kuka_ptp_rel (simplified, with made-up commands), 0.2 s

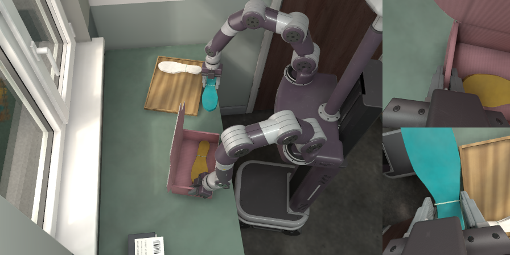R joints 9 29 39 85 16 29 -113, 445 -215 141, -1 14 -99, 100 0 -1, 55. L joints 24 48 35 100 -24 -35 -1, 460 313 60, 54 -1 -84, 0 -100 1, 14. Torso joints 804. Base. Camera 385 894 1541, 7 -52 -85, -99 -15 0

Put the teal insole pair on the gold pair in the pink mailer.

R: GRIP(44.5)
L: PTP_REL {A1 -0.01, A2 0.03, A3 -0.04, A4 -0.03, A5 -0.03, A6 0.10, A7 0.05}
L: GRIP(45.4)
